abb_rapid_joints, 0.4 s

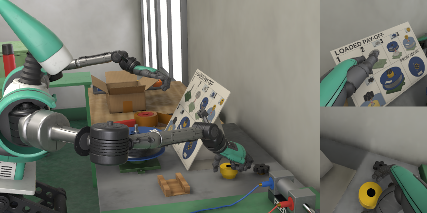R joints 105 54 -99 84 -96 37 -132, 689 -216 33, 5 44 -90, 99 -10 1, 80, tips 15 0 124, 24 94 125, 6 95 125, -10 40 66, -21 39 60. L joints 119 80 -92 114 105 -42 20, 554 207 195, 11 -48 -87, -92 29 -27, 0, tips 64 -96 80, 23 -80 105, 5 -84 111, -14 -78 106, -32 -69 91. Torso joints 145. Base. Camera 149 -1483 629, 23 93 -27, 97 -25 -4
T_ROB_R: MoveAbsJ [105.4,54.3,-98.9,84.4,-95.6,37.1,-131.6], vmax, fine, tool0;
T_ROB_R: g_MoveTo 79.9;
T_ROB_R: Set_thumb [15.1,-0.4,124.0];
T_ROB_R: Set_index [23.6,94.3,125.5];
T_ROB_R: Set_middle [6.5,94.8,125.4];
T_ROB_R: Set_ring [-9.8,40.3,66.1];
T_ROB_R: Set_little [-21.1,39.0,59.7];
T_ROB_L: MoveAbsJ [119.2,79.9,-92.0,114.2,105.0,-42.3,19.8], vmax, fine, tool0;
T_ROB_L: g_MoveTo 0.0;
T_ROB_L: Set_thumb [64.2,-95.5,80.1];
T_ROB_L: Set_index [22.5,-79.8,104.5];
T_ROB_L: Set_middle [4.7,-83.8,111.5];
T_ROB_L: Set_ring [-13.6,-77.9,105.7];
T_ROB_L: Set_little [-31.9,-68.7,90.8];
Set_torso [145.5];
Set_base [0.0,0.0,0.0];

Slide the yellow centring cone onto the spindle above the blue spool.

T_ROB_R: MoveAbsJ [105.3,54.2,-98.9,84.3,-95.6,37.0,-131.6], vmax, fine, tool0;
T_ROB_R: g_MoveTo 67.5;
T_ROB_R: Set_thumb [15.1,6.6,124.0];
T_ROB_R: Set_index [23.6,89.3,125.5];
T_ROB_R: Set_middle [6.5,89.8,125.4];
T_ROB_R: Set_ring [-10.3,39.9,66.6];
T_ROB_R: Set_little [-20.8,39.0,59.6];
T_ROB_L: Set_thumb [64.3,-95.5,80.1];
T_ROB_L: Set_index [22.5,-79.9,104.6];
T_ROB_L: Set_middle [4.6,-83.9,111.5];
T_ROB_L: Set_ring [-13.6,-77.8,105.2];
T_ROB_L: Set_little [-31.9,-68.8,90.7];
Set_base [0.2,0.0,0.0];
